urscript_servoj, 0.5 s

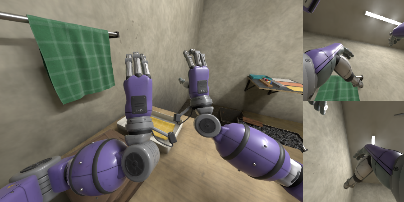R joints 92 37 -60 109 -75 -50 116, 625 -66 388, 93 27 24, -23 -7 97, 90, tips 15 -5 124, 21 100 126, 4 99 125, -12 100 122. L joints 86 29 -66 130 -75 -82 64, 510 81 380, 93 27 24, 23 7 -97, 90, tips 15 6 124, 21 -99 125, 4 -99 125, -12 -100 122. Torso joints 331. Base. Head 7 26. Camera 204 11 443, 89 11 -43, 12 -99 0
servoj([1.5992, 0.6433, -1.0493, 1.8943, -1.3097, -0.8794, 2.0316]) # right
rq_move(16) # right
set_thumb([0.015, -0.005, 0.124]) # right
set_index([0.021, 0.100, 0.126]) # right
set_middle([0.004, 0.099, 0.125]) # right
set_ring([-0.012, 0.100, 0.122]) # right
servoj([1.5041, 0.5031, -1.1565, 2.2657, -1.3173, -1.4344, 1.1156]) # left
rq_move(16) # left
set_thumb([0.015, 0.006, 0.124]) # left
set_index([0.021, -0.099, 0.125]) # left
set_middle([0.004, -0.099, 0.125]) # left
set_ring([-0.012, -0.100, 0.122]) # left
set_torso([0.331])
set_base([0.000, 0.000, 0.0000])
set_head([0.1188, 0.4491])

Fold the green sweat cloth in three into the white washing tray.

servoj([1.5992, 0.6429, -1.0494, 1.8945, -1.3092, -0.8794, 2.0306]) # right
set_middle([0.004, 0.100, 0.125]) # right
rq_move(18) # left
set_ring([-0.012, -0.099, 0.122]) # left
set_base([0.005, -0.018, 0.2721])
